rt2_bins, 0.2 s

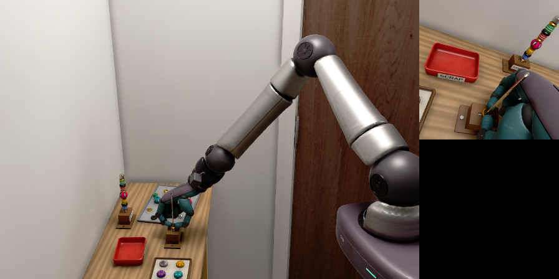R 460 -377 39, 14 20 -97, 83 -56 0, 2, tips 18 33 107, 18 57 109, 6 43 69, -10 41 61, -21 40 56. Base. Camera 654 788 829, -23 -88 -41, -97 26 -2

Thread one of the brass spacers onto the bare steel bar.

0 128 128 128 128 128 128 255 128 128 128 127 129 128 128 128 128 128 128 128 128 128 128 128 128 128
